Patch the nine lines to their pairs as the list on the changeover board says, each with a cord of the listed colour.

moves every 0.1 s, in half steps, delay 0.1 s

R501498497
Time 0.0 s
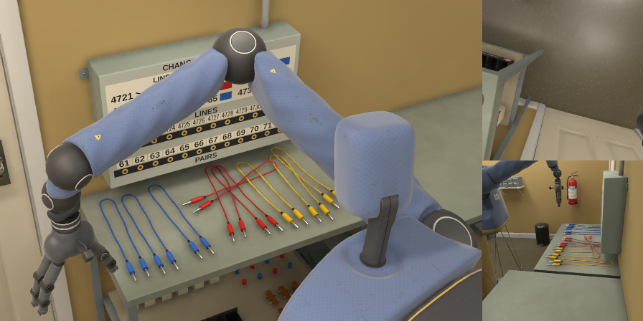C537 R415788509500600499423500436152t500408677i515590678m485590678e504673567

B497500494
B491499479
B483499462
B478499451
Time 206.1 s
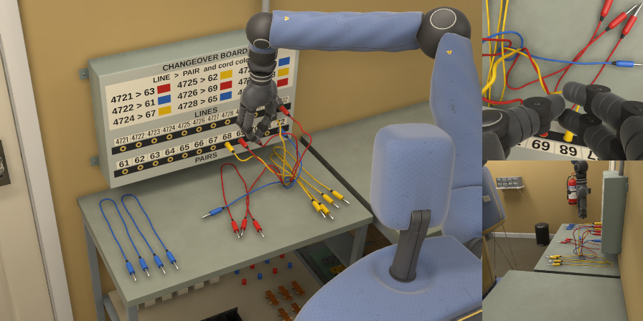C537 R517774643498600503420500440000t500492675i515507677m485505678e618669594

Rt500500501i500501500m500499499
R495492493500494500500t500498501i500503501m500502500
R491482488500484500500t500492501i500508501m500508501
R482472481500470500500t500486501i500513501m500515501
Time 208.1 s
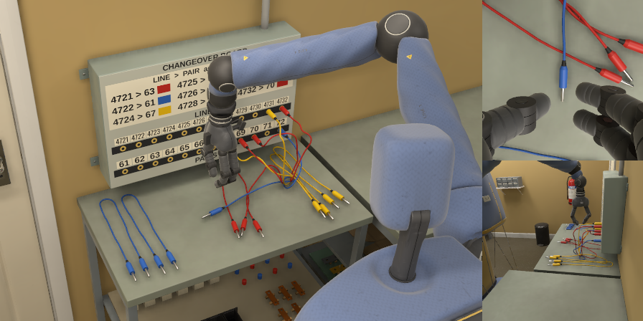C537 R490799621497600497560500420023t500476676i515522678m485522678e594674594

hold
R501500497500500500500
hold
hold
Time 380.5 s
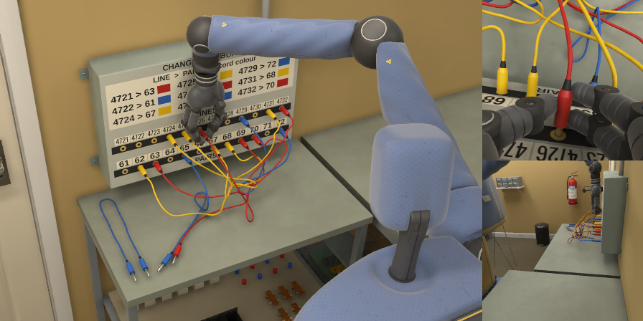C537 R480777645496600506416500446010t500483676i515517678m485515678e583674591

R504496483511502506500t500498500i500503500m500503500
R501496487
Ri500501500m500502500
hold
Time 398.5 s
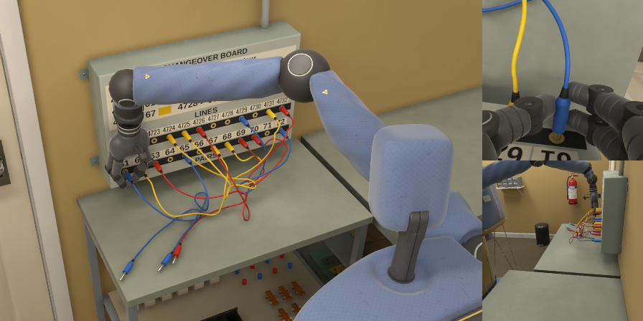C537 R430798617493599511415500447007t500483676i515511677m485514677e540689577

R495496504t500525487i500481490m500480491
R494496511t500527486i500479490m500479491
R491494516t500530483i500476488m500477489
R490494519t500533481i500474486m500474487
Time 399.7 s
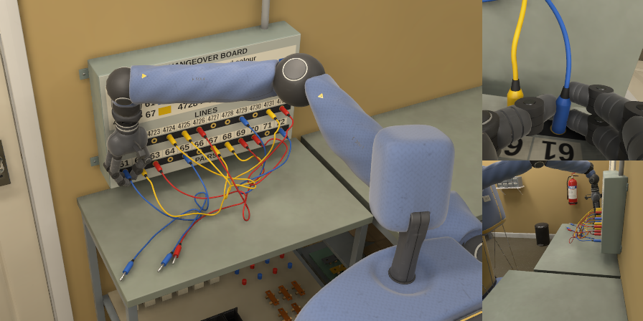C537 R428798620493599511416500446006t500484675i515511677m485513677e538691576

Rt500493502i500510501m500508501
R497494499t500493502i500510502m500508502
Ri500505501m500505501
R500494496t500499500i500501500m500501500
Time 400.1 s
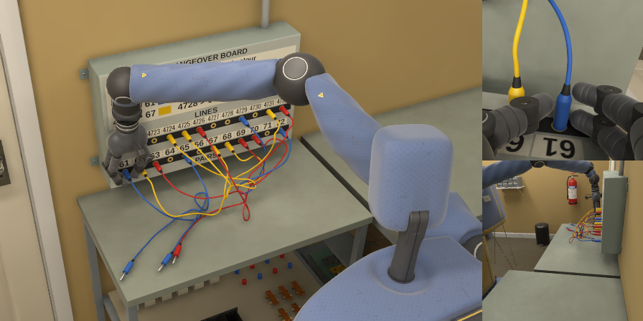C537 R428797620493599511415500447021t500477677i515521678m485521678e538691576

R504480490
R510464481500496500500
R518440463499490498500e519456494
R528422446499482496500t500499500i500501500m500501500e529440493
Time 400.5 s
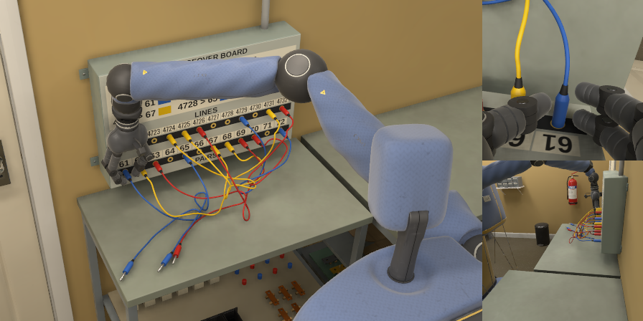C537 R429792618492599511417500445022t500477677i515522678m485522678e541684576

R537414430496472495500e538434492
R542416421493462494500e541432490
R544432427493446494500e539438491
R542454438495432493500e538448492
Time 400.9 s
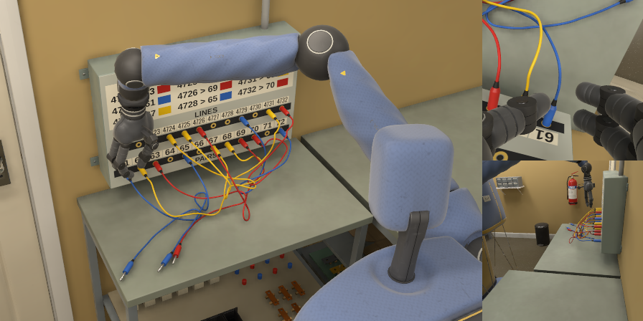C537 R437774602493599507433500425024t500476677i515522678m485522678e553668574

R538478455496426495500e530462494
R534492467496424495500
R533500474499424496500
R531502475499426498500
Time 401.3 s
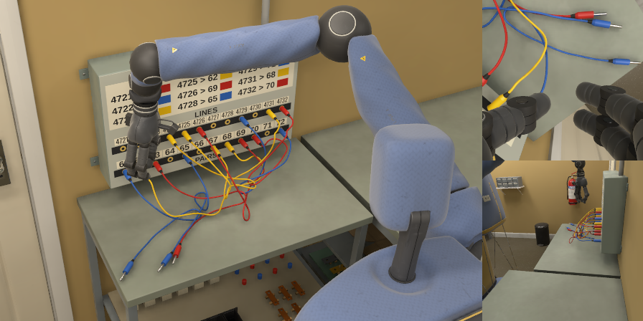C537 R446770593494600502484501401024t500476677i515523678m485523678e560659573

R531504475499426498500e518476491
R529502476499426498500e514472486
R529502476499426498500e511474485
R529504476499426498500
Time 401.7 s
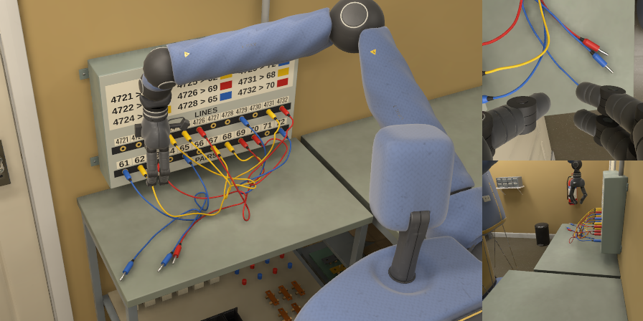C537 R452771588495600498540501408024t500476677i515523678m485523678e565652570

R531512475499426498500
R531522475499426498500
R527552476500428500500
R525582477500434500500e490526517
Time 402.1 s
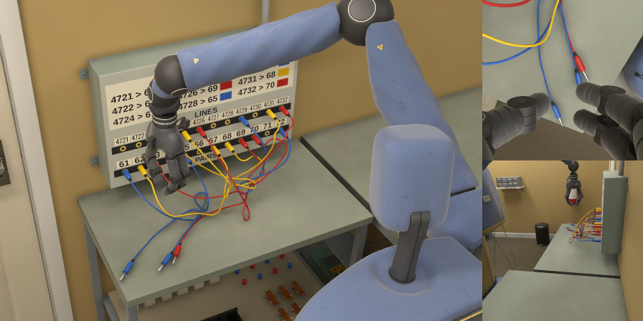C537 R459776583497600496583500445024t500476677i515523678m485523678e567649568

R521600483500450500500e484552536
R513600489500466500500e481558538
R507574491500480500500e482546524
R505544491502488499500e492538523
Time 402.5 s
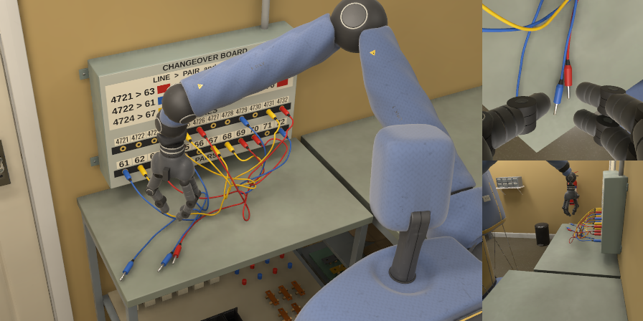C537 R463797580499600495597500477024t500476677i515523678m485523678e564658574

R504520494
hold
hold
hold
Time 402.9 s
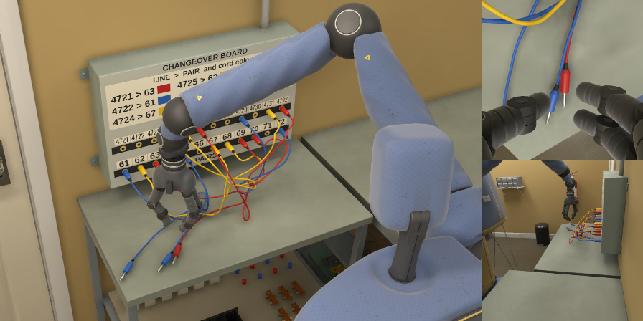C537 R464802580499600496598500480024t500476677i515523678m485523678e563661576

hold
hold
R499496498
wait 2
R499498498
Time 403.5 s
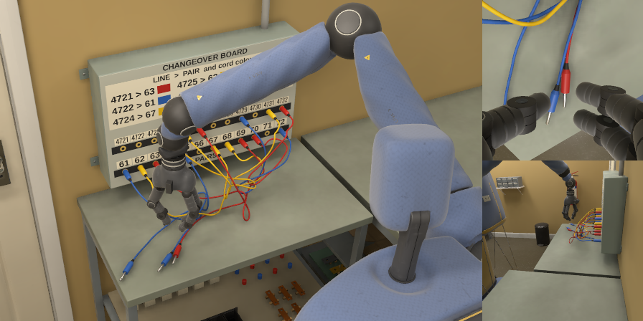C537 R464801580499600496598500480024t500476677i515523678m485523678e563661576

hold
R498500494t500503500i500497500m500497500
R493508483501504502500t500504499i500497499m500497499
R486518469501508502500t500502500i500497500m500497500
R477528453503512501500t500505498i500496499m500497499
R472538440504518500500t500500501i500499500m500500501
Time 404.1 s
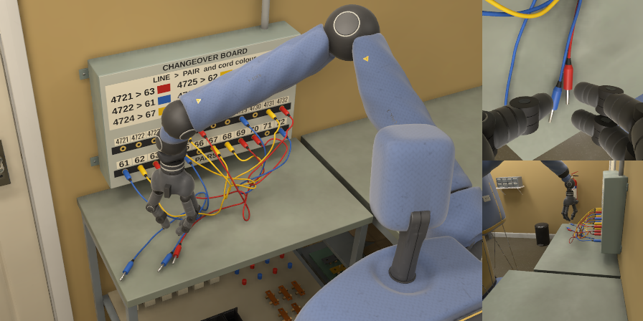C537 R461805575498600496597501476018t500479676i515520678m485520678e560664576

R470544435504520500500t500499500
R470546436504518500500t500498501
R476552451503512501500e455540496
R486556469501508502500e463542500
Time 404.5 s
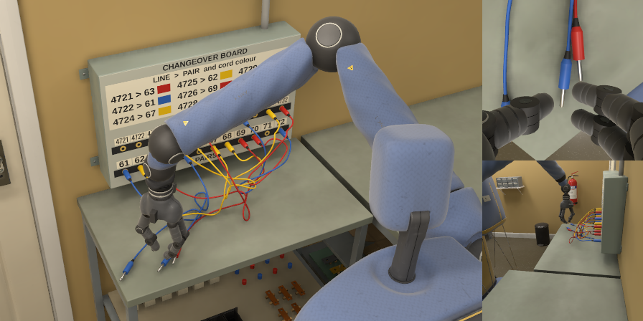C537 R455815562498600500593502463018t500479676i515519678m485520678e550672575

R493548483
R496532495501502502500
R497514510500508500500
R497502520500514500500
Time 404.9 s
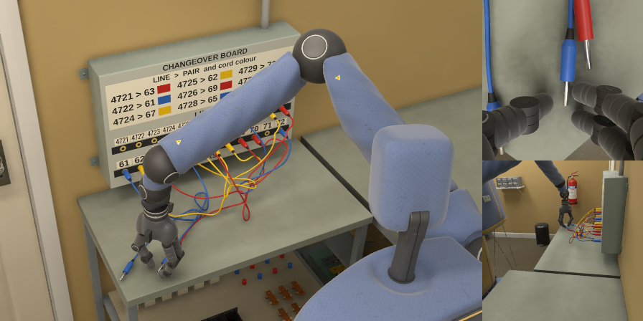C537 R453825560498600500591502459018t500479677i515519678m485520678e547677576

R501500525500512500500
R507500527502510499500
R511500528502508499500
R512500525
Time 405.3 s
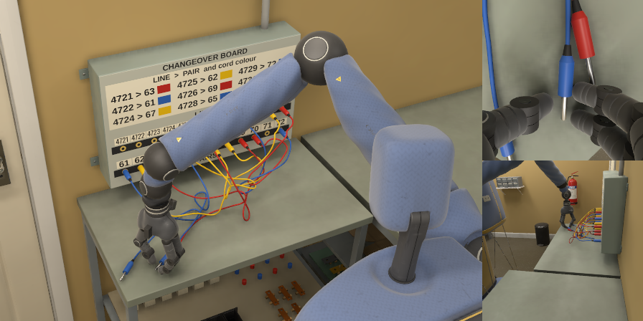C537 R454825566498600500587502451017t500479677i515519678m485519678e549679578

R512504519501502502500
R509506512
R506508504502502499500t500504500i500497501m500497501
Rt500505500m500496501
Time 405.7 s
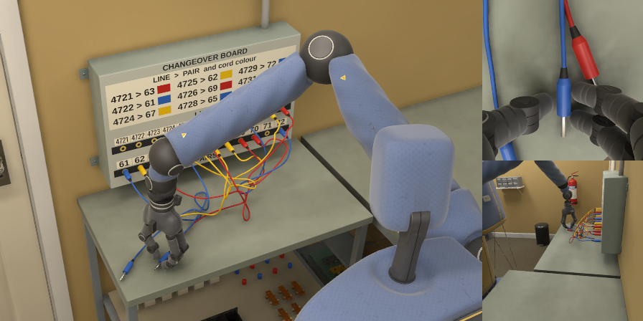C537 R456825570497600500586503449016t500479677i515518677m485518678e552679580

Ri500497501
Rt500505500i500496500m500495500
Rt500500499i500495500m500501500
Rt500503498i500498499m500498499
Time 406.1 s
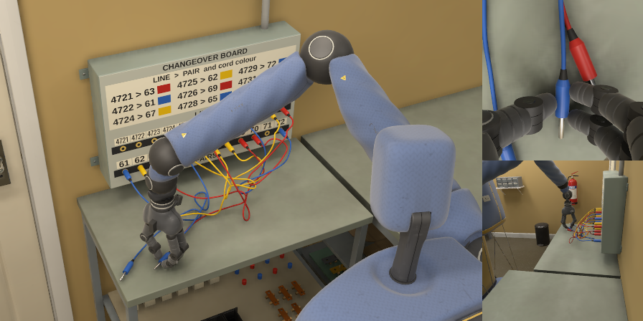C537 R456825570498600500586502449010t500483677i515515678m485516678e551679580

Rt500508497i500495498m500494498
Rt500514495i500492497m500490497
Rt500515494i500490496m500489496
Rm500489496
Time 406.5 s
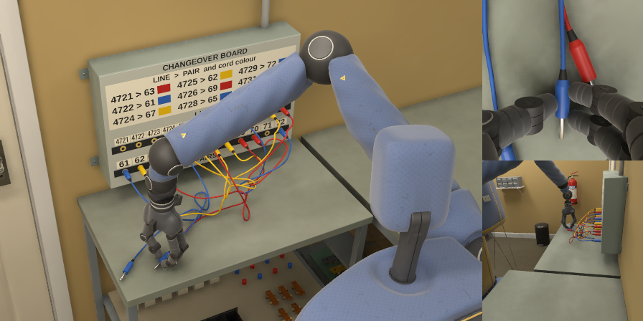C537 R456825570498600500586502449008t500484676i515514677m485515677e551679580

hold
hold
R502494499t500515494i500489496m500488496
R503482501499498498500
R511470506499488496500
